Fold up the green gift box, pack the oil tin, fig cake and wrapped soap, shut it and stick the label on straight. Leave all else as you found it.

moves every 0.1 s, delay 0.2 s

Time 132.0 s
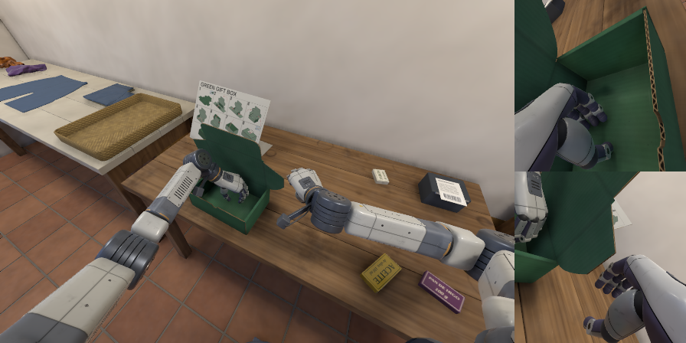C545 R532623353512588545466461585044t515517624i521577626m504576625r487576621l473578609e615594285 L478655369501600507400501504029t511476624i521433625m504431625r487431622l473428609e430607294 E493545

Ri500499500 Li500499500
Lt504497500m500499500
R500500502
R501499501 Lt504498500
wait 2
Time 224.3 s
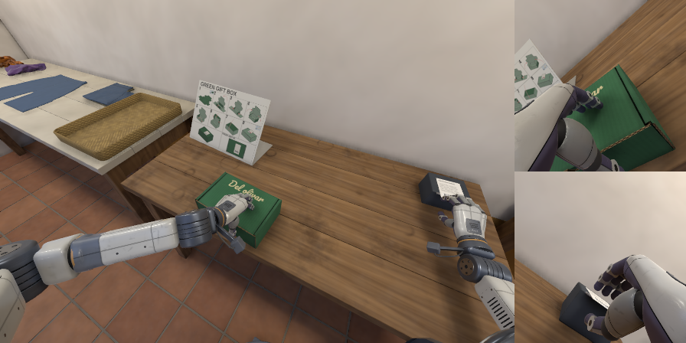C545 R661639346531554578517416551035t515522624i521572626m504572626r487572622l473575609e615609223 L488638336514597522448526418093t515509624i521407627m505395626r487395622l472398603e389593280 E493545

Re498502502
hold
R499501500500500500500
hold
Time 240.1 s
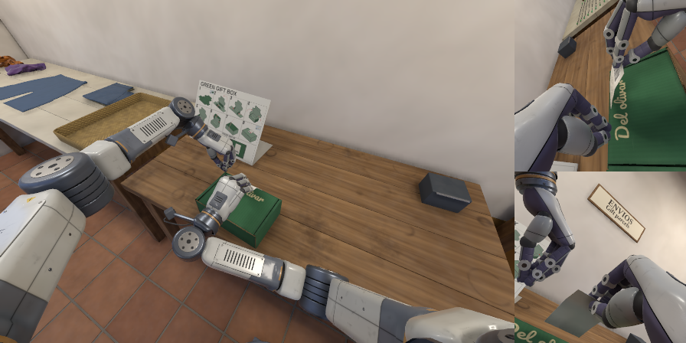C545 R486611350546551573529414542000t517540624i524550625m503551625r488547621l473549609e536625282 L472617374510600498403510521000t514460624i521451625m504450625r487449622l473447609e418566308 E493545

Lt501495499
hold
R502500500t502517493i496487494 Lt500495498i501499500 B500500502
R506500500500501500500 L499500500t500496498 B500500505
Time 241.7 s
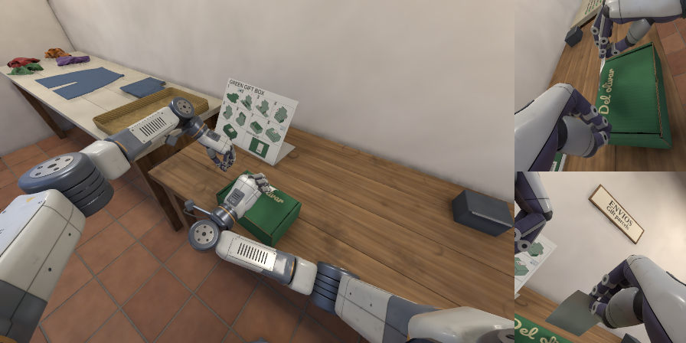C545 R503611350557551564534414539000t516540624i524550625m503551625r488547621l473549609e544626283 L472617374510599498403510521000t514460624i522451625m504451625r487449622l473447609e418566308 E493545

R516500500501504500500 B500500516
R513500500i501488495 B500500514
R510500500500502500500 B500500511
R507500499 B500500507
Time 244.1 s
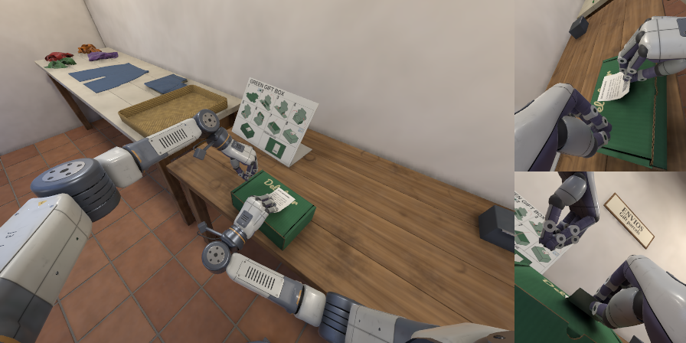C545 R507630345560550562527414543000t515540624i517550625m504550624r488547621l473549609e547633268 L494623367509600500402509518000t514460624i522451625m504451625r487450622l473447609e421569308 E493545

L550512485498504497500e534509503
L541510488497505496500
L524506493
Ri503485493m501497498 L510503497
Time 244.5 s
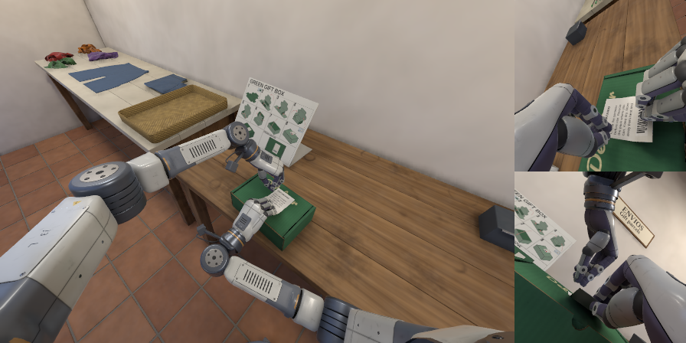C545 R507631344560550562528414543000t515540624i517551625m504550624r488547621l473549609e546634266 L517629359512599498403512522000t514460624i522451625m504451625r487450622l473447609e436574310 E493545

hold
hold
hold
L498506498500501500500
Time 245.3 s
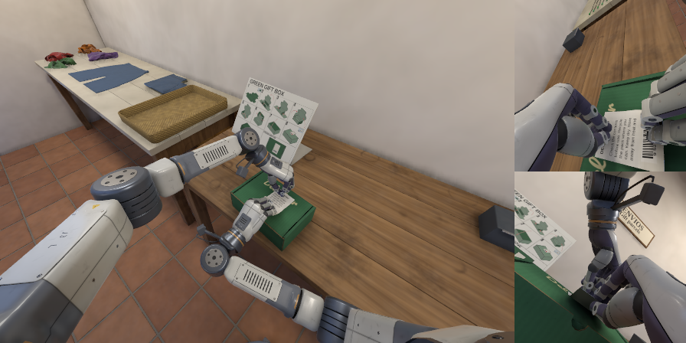C545 R507631344560550562528414543000t514540624i517551625m505550624r488547621l473549609e546634266 L521632357514599496404514524000t514460624i522451625m504451625r487450622l473447609e438576310 E493545

Rt500512496i503487495m500498499 L500510500t501493498i500500499m500501500
Rt500504499i501496499m500499500 Lt501488496i499503498m500503499
Rt500499500i499501500m500501500r500501500l500501500 Lt502484494i499505497m500504498
R500500501500499500500t499497500i496503500m500504500r500504500l500504500 L501509500i500505497
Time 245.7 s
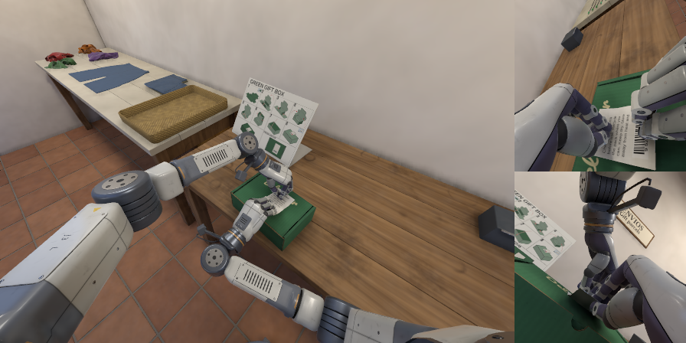C545 R507631344560550562528414543000t515540624i520551625m504550624r488547621l473549609e546634266 L521634358514599497404514524000t514459623i522451625m504450625r487450622l473447609e438578310 E493545

Rt500495500i498505500m500506500r500506500l500505500 Lt502486494i500505497
Rt500490500i500515501m500510500r500514501l500515500 Lt501487494i500504497
Rt501489500i502510500m500509501l499514500 Lt501486494i499504497
Rt500491500r499510500l499509500 Lt502486495i498505497
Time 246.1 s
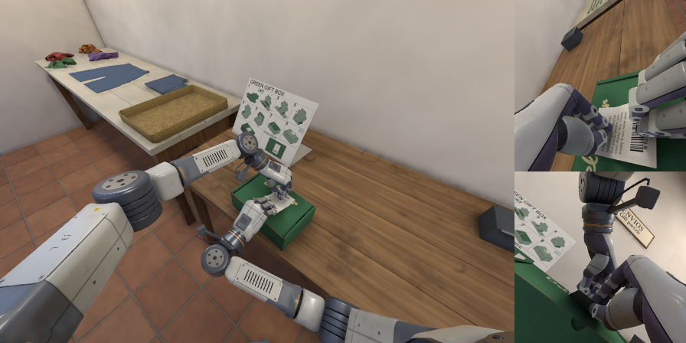C545 R507631344559550563527414543004t514535624i516555626m504555624r488551621l473553609e547634266 L520635358514599497404514524000t514457623i523452625m504451625r487450622l473447609e438578310 E493545

Rt500494500i503501500m500503501l500504500 Li497506497
Ri503500500r499502500 Li497507497
Rm500501500 Lt502487495i498508497
Rt500499500 Li499509497
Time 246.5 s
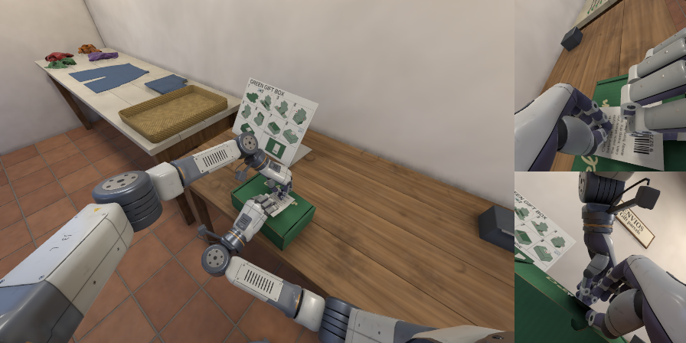C545 R507631344559550563527414543022t515526624i519564626m504562625r488563621l472565609e547634266 L521635357514599497404514524000t514455622i523449625m504451624r487450622l473447609e438578310 E493545

Rt499500500
Rt499501500
R499501500t499502500 Lt503486495i498509496
R498501499
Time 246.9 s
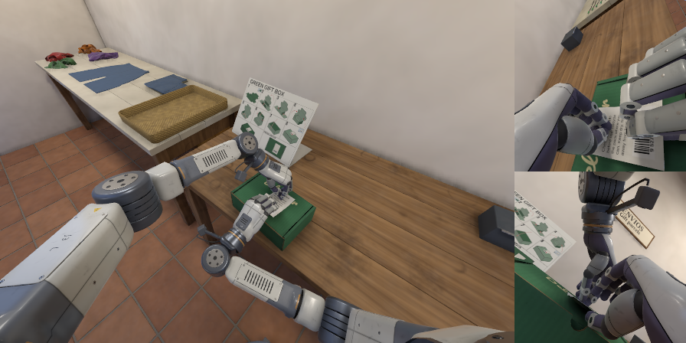C545 R507631344559550563527414543023t515525624i521563626m504563625r487564622l473566610e547634266 L521635358514599497404514524000t514455622i522449625m504451624r487450622l473447609e438578310 E493545

R496500497t500502500
R493499494e496499501
R490499491t500501500e495498503
R488499489e494498504 Lt502487495
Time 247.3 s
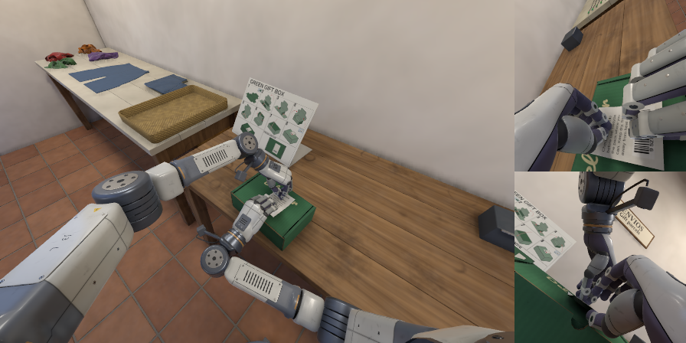C545 R506631344560550563527414543021t515528624i521563626m504563625r487564622l473566609e546634266 L520635357514599497404514524000t514454623i522449625m504451624r487450622l473447609e438578309 E493545

R489499490t500502500e494498504
R494500495e496499503 L501508499
hold
hold
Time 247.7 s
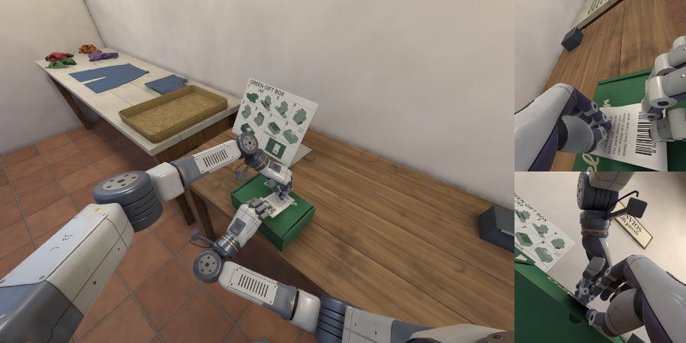C545 R502631340559550563527414543020t515529624i521563626m504563625r487564622l473566610e544633267 L521635358514599497404514524000t514453623i522448626m504451624r487450622l473447609e438578310 E493545

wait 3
R501501502
hold
hold
R501501501
hold
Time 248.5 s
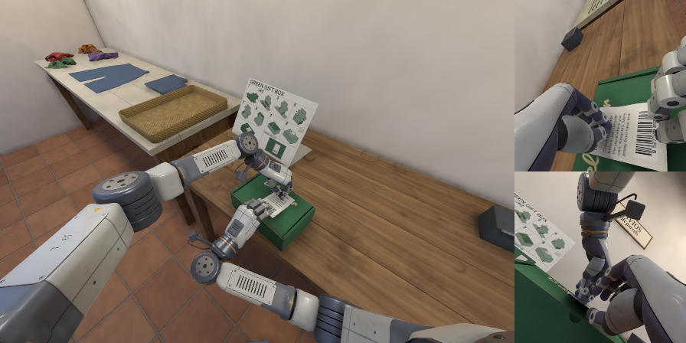C545 R502631340559550563527414543018t515530624i521563626m504563625r487564622l473566610e544633268 L521635358514599497404514524000t514453623i522449626m504451624r487450622l473447609e438578310 E493545

R501501501
R502497497500499500500r500501500
R504489490501498499500e506505487
R512482485502494498500t500497500i500503500m500503500r500503500l500503500e518509473
R526478484504488496500e540510468
R539477484505486496500t500495500i500505500m500505500r500504500l500505500 L499504497
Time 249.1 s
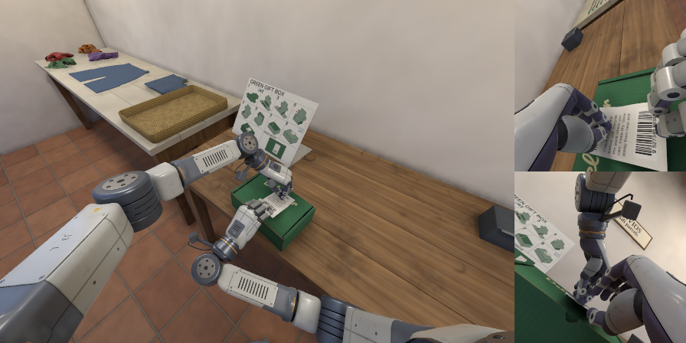C545 R502629338559550564526414543018t515530624i521563626m504563625r487564622l473566610e545634266 L521635357514599497404514524000t514453623i522449626m504451624r487450622l473447609e438578309 E493545

R546478483505489497500r500503500 L496498493500501501500
R546480481t500495500i500505500m500505500r500505500l499505500 L488494486
R544482478501501501500e538498472 L477493478500501500500
R542483476499506502500t500495500i500505500m500505500r500505500l500505500e524498468 L471498473e456498492
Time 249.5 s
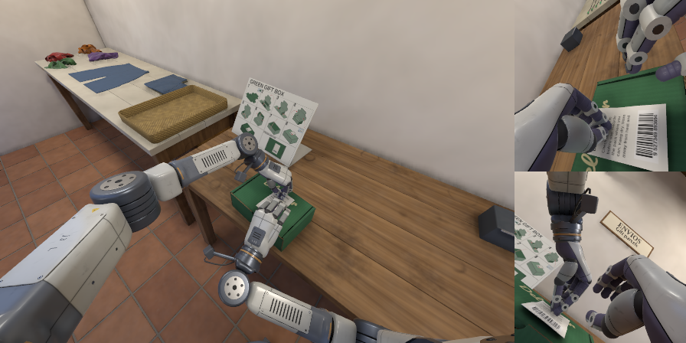C545 R514620331550544575516411542028t515526624i521568626m504568625r487568622l473571610e563636255 L520634356513599497404514525000t514453623i522449626m504450625r487450622l473447609e436578309 E493545

R541485474498510502500e513499462 L471503473e460500490
R539485474497511502500t500495500i500504500m500504500r500505500l500504500e507498463 L479508480e472502491
R535487475497511501500i500503500m500503500e502499465 L490511491
R526490481497508500500e499499474 L501510500
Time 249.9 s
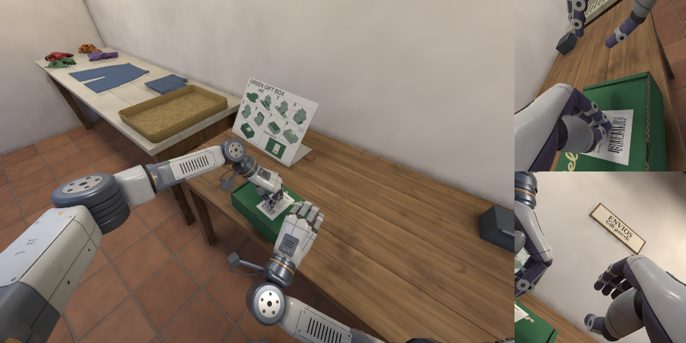C545 R534612320554546571521412542039t515520624i521574626m504574625r487574622l473576610e576635240 L509634346513599497404514526000t514453623i522448626m504450625r487450622l473447609e418578306 E493545

R513495491498505500500e498500486 L508507507t502491497i498509497m501503499
Re498500496 L513507512t503487495i498510496m501504498
L517507517
L518507519t502489495
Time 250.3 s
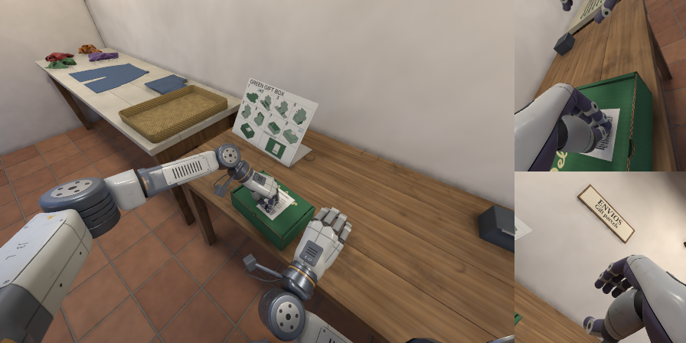C545 R543609314559549564526413542044t515517624i521576626m504576625r487577622l472578610e576635233 L509635346514599497404514526000t514453623i522448626m504451625r487450622l473447609e418578306 E493545

L519507519t502488495
L519507519
L519507519
L517503517
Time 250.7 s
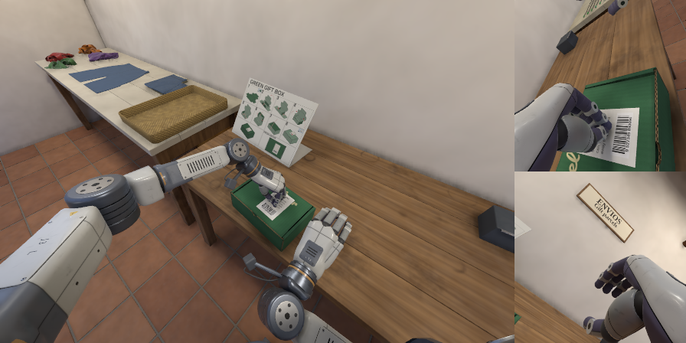C545 R543609314560549564526413542044t515517624i521576626m504576625r487577622l472578610e576635233 L515635351514599497404514526000t515453623i522448626m505451624r487450622l473447609e428579308 E493545

L514497513
L503486511501499501500t502490496i498509497m500503499r500499500
R500500500 L489474510502497501500t501497499i498504498m500499500r500497500l500497500e486483503
L474467511504495501500t501509501i499495500m500493500r500492500l500494500e471477504
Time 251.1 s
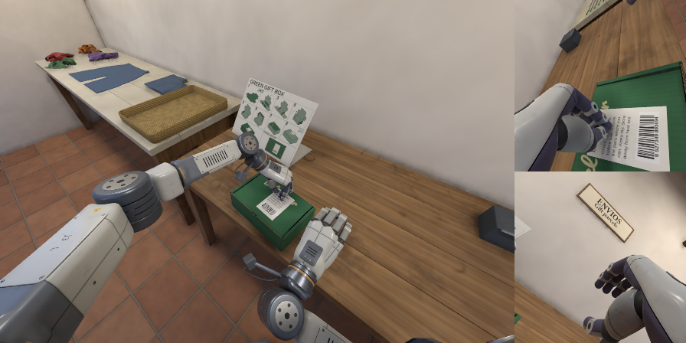C545 R543609314560549564526413542044t515517624i521576626m504576625r487577622l472578610e575635233 L521634357513599497404514526000t514453623i522448626m505450625r487450622l473447609e438578309 E493545

L468468510504495501500t501512501i500493499m500491500r500492500e467480501
L466471512503496501500t501514501i500491499m500490500r500491500l499491500e471484499
L466474513502498501500t500509501i500494500l500493500e476485498
L465476515501499500500t500507500i499494500m500494500r500494500l500493500
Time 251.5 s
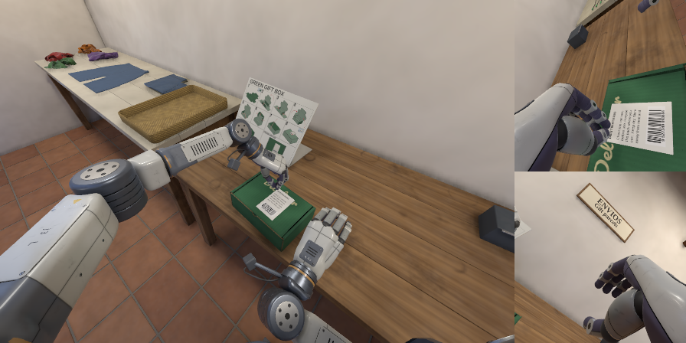C545 R543609313560549564526413542044t515517624i521576626m504576625r487577622l472578610e576635233 L512622362512599502403511520004t515462624i522443625m504443625r487442622l473441609e427569310 E493545

L463478515t500504500l500496500
L462478516t500505500i500495500m500495500r500495500l500495500
L462478517500502499500
L463479518499503499500t500505500i500495500m500496500r500496500l500496500
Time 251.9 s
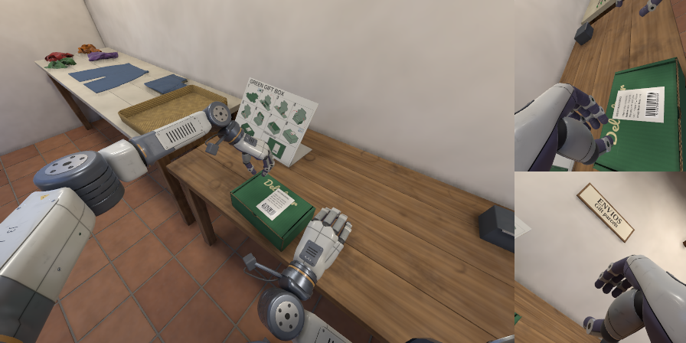C545 R543609313560549564526413542044t515517624i521576626m504576625r487577622l472578610e575635233 L498613368512599504402511519019t515470624i521436625m504435625r487435622l473433609e420565309 E493545

L465480517498504499500i500497500l500497500
L475484513
L487492507
hold
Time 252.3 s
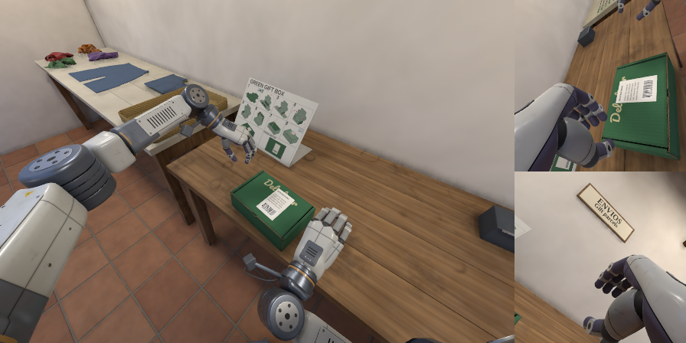C545 R543609313560549564526413542044t515517624i521576626m504576625r487577622l472578610e576635232 L484604374514599502403513523029t515475624i521431625m504431625r487431622l473429609e421561310 E493545

L500500500
hold
hold
hold
hold
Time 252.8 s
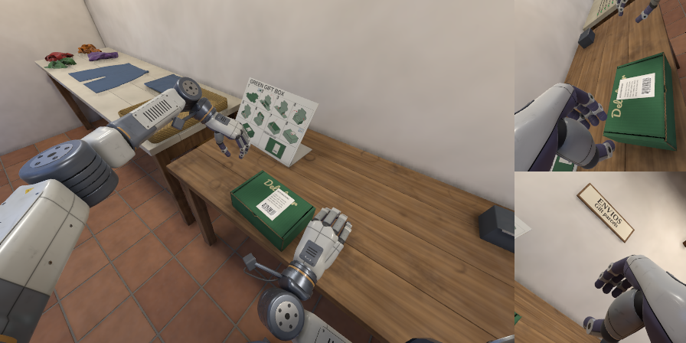C545 R543609313560549564526413542044t515517624i521576626m504576625r487577622l472578610e575635232 L482603375513599501403512523029t515476624i521431625m504431625r487430622l473428609e421561310 E493545

R499500499
hold
hold
hold
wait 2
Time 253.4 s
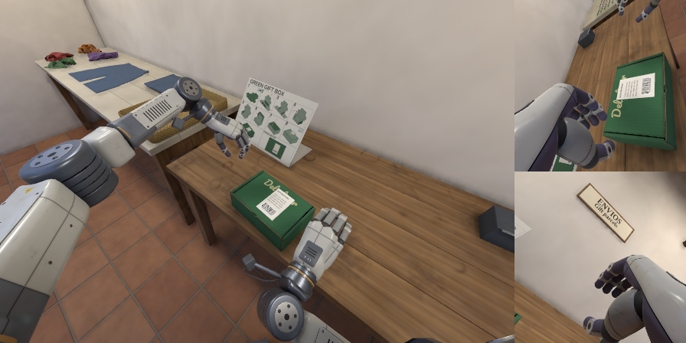C545 R542609313560549564526413542044t515517624i521576626m504576625r487577622l472578610e575635232 L482603375513599501403512523029t515476624i521431625m504431625r487430622l473428609e421561310 E493545

hold
hold
hold
hold
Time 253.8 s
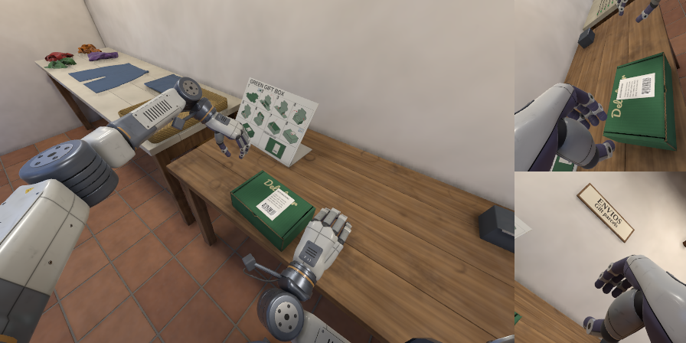C545 R542609313560549564526413542044t515517624i521576626m504576625r487577622l472578610e575635232 L482603375513599501403512523029t515476624i521431625m504431625r487430622l473428609e421561310 E493545

hold
hold
hold
hold
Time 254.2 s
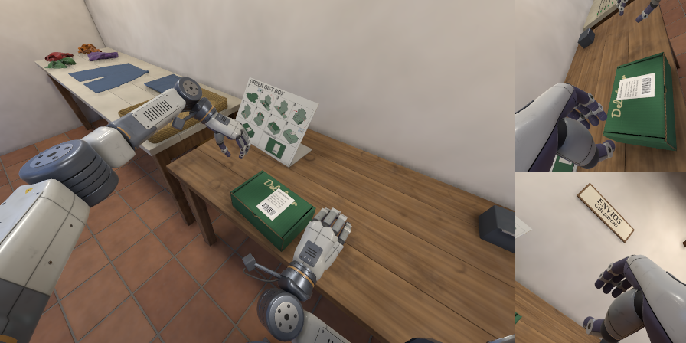C545 R542609313560549564526413542044t515517624i521576626m504576625r487577622l472578610e575635232 L482603375513599501403512523029t515476624i521431625m504431625r487430622l473428609e421561310 E493545

done
